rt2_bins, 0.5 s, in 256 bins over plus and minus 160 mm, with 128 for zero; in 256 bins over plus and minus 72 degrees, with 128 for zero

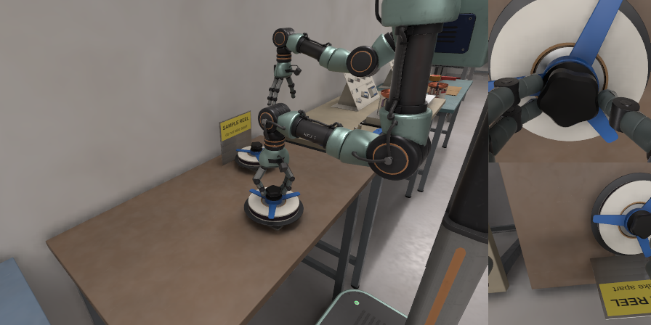R 607 -130 1115, 0 0 -100, 0 100 0, 126, tips 0 -75 146, 12 74 147, -12 74 147. L 358 235 944, 0 0 -100, 55 83 0, 45, tips 0 32 145, 12 -30 147, -12 -30 147. Base. Camera -101 812 1424, 63 -62 -46, -71 -70 -3

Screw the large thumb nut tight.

0 128 128 128 128 128 128 0 128 128 128 128 128 128 128 128 128 128 137 156 128 128 128 100 128 141 128 128 116 128 128 116 128 128 128 128
